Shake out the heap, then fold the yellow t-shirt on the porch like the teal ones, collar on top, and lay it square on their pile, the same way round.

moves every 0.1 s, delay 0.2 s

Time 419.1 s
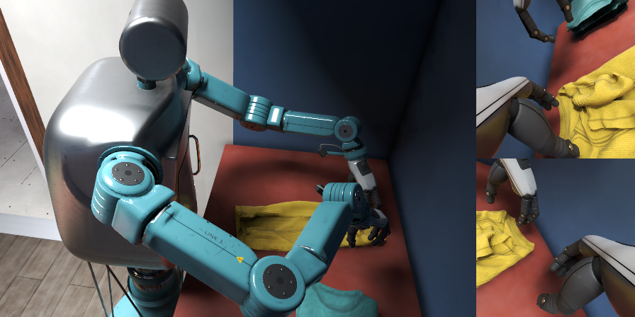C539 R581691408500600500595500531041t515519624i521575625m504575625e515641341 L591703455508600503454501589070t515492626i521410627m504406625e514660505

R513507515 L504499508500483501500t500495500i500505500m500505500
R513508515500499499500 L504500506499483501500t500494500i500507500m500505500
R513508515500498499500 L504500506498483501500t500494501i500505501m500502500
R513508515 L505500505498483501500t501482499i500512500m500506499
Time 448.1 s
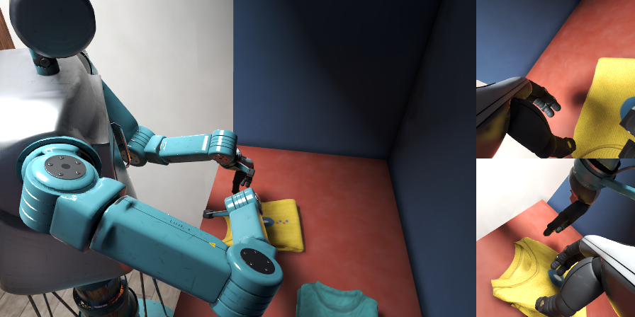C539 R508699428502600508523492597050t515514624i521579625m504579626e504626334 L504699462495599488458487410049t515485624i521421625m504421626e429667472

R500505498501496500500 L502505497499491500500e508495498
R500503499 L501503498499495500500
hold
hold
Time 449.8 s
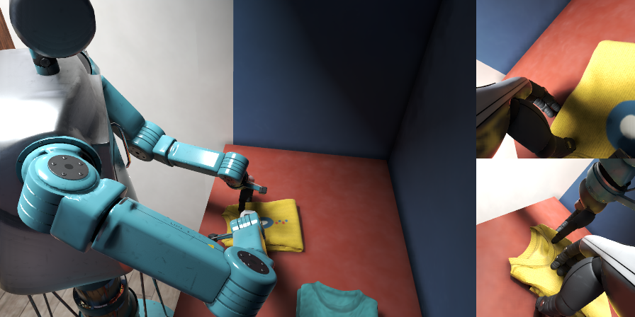C539 R508715427501599510515490598049t515515624i521579625m504578626e502632337 L506715460496599486474486404049t515485624i521421625m504422626e435664473

R500501499500500500500m500501500
hold
hold
R500504500 L500502500
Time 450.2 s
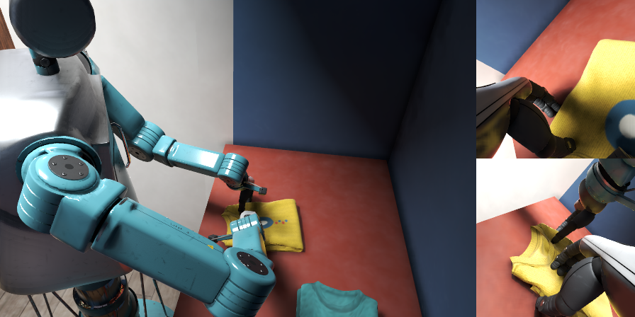C539 R508715427502599510515489598049t515515624i521579625m504578625e501632337 L506716460496599486474486404049t515485624i521421625m504422626e435664473

R500507500 L500504500
hold
L500502500
Ri500500501 Lt499499500
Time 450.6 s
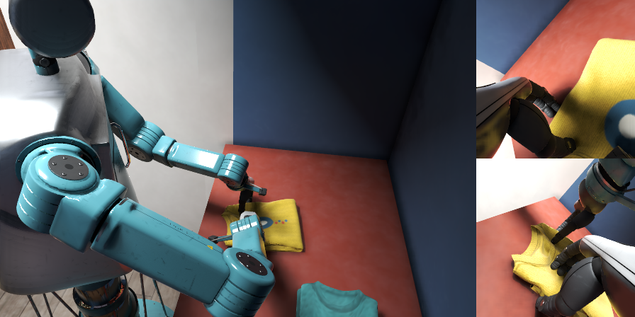C539 R508716428502599511515489598048t515515624i521578625m504578625e501633337 L506716460496599486474486404048t515485624i521421625m504422626e435664473

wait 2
R500504498502500500500 L500502500499500501500m500499499
R500503497506500499500t500501500i500498500m500500501 L500502500497500501500t500498500i500501500m500501499
R500503498506500499500t501505499i500496499m500499500 L500502500496500501500t500497500i500502500
R500504500504500500500t501514498i500490498m500496499 L499502499496500501500t501489499i500507500m500504500
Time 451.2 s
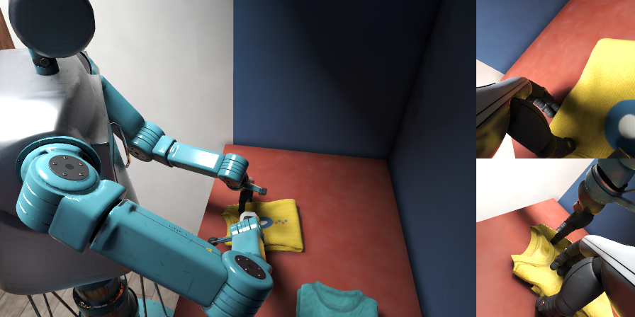C539 R508716427502599514515485598048t515515624i521578626m504578625e500634336 L506716460496599486475485404048t515485624i521422625m504422625e435664473

R500504502503500500500t502526495i499483496m500492498 L499503498496500502500t502479496i500514498m500507499
R500504502503500500500t503535489i499477494m500487497 L499503498496500502500t503469491i499521495m500511497
R500502501503501499500t503529489i499479493m500487497 L499502498497500501500t503469489i499522494m500513497
R500502500503501499500t501514495i500485496m500490499 L499500499497500501500m500511498
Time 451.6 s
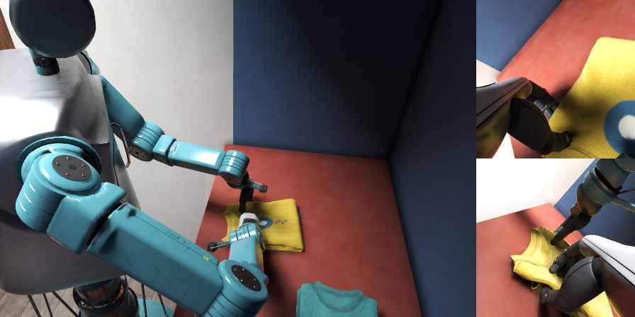C539 R508716428503598521515479597022t516533621i521567624m504573624e498636334 L506716460495598480475480405027t516471623i521432624m504428624e434664473

R501502499502500500500t500504500i500488497 L499501500497500501500t500485494m500508499
R501502500502500500500t500500501i500490498m500497500 L500501501497500501500t500490497i500506499m500504501
R501502500502500500500t500500501i500491498m500497500 L500501501498500501500t499492498i500505500
R501502500t499499502i500493499 L499500500498500501500t499495499i500504500
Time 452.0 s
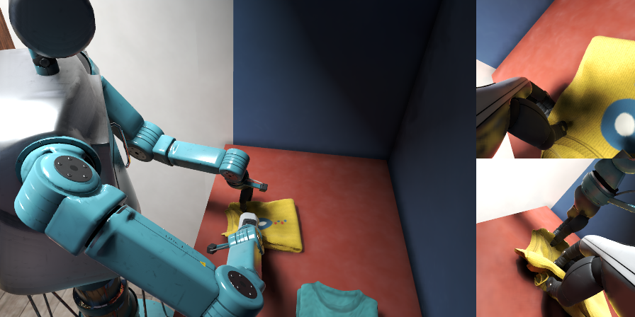C539 R508716429504597525515475596004t517545619i521562624m504564623e497639333 L506716458494597476475476406004t518460620i520442622m504439622e434664473

R501502501501500499500 L499501499
R501503501t500501500i500493498m500497500 L500502498t499496500i500503500m500502501
R501503501t501511496i499488496m500494499 L500502498t500489497i500508498m500504500
Rt501513495i499487496 L500501498t500485495i500510497m501505499
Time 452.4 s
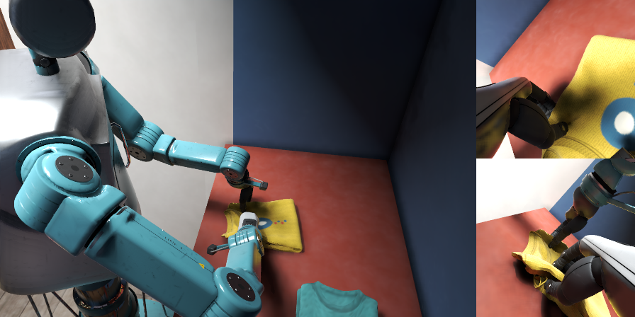C539 R508716430504596528515472595005t516541621i521559624m504562623e496640333 L506716458493596474475473407005t518461621i520442623m504440623e434664474

Rt501512495 Lt500486495m501505498
Rt501511496i500488496 Lt499490497i500508498m500504499
Rt502517493i500485494m501493498 Lt500486494i500511496m500505498
Rt502522490i499481492m501491497 Lt500480491i499515494m500507497
R500503500t503526486i499478490m501490496 Lt502473486i499519491m501510496
Rt504528485i499476489m500489495 Lt502470484i499522490m501511496
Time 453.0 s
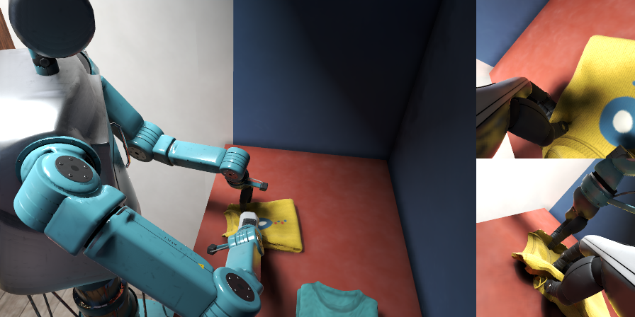C539 R508716430505596528515472595003t516541622i521558625m504560624e496640333 L506716458493596474475473407003t518460622i521442624m504442624e434664473

Rt505529484 Lt502469483i499522489m500510495
Ri501475488m500489495 Li499523489m500511495
Rt504530484i498475488m501488495 Lt502468483i499523489
hold
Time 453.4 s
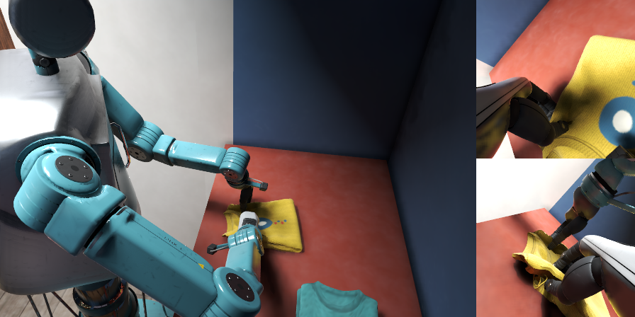C539 R508716430505596528515472595002t517542622i521557625m504559624e496640333 L506716458493596474475473407001t518460622i521443624m505444624e434664473

Li500524489m500511495
Ri498474487m500487494 Lt502468482
Rt503531483 Lm500512494
Lt502467482i499525488
hold
